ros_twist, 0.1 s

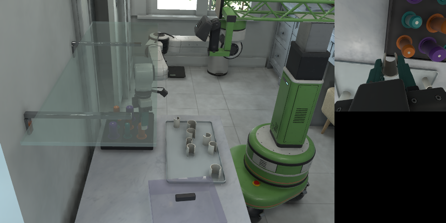R 747 422 153, 0 1 -100, 31 -95 -1, 29. Base. Camera 679 1599 929, -2 -85 -53, -100 1 3

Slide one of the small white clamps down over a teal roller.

twist: {linear: {x: 0.180, y: -0.140, z: 0.042}, angular: {x: 0.00, y: 0.00, z: 0.00}}
gripper: {position: 0.000}
cmd_vel: {linear: {x: 0.000, y: 0.000}, angular: {z: 0.00}}
